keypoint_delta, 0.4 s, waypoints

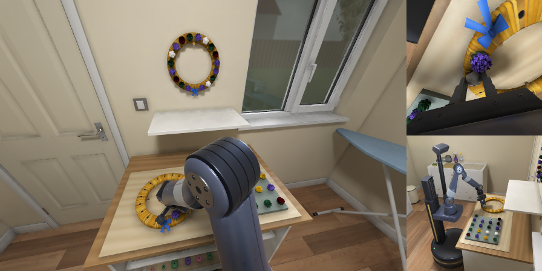R -94 628 389, 13 94 32, -93 0 37, 35. Base. Head -10 30. Camera 692, 0 50 87, 100 0 0

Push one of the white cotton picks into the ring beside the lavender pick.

R500500500511500494489500503 B500500500
